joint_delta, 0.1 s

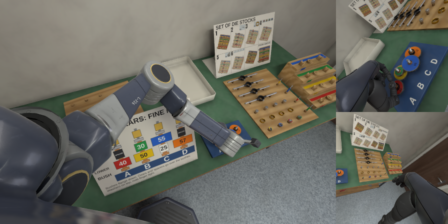R joints 78 80 -45 102 77 -100 13, 432 -402 451, 0 0 -100, 100 0 0, 96, tips 15 -12 123, 21 106 124, 4 106 125, -13 107 122, -28 104 102. L joints -7 70 -118 70 41 -71 120, 481 -47 52, 0 0 -100, -96 -29 0, 8, tips 18 -30 107, 18 -62 108, 7 -45 63, -10 -43 57, -22 -42 51. Torso joints 739. Base. Head 24 56. Camera 99 26 738, 52 23 -83, 40 -92 0

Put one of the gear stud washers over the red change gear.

R500501501499500500500500 L491493490484500513507492t500497498i501506497m500500500r500500500l500500500 B500500500
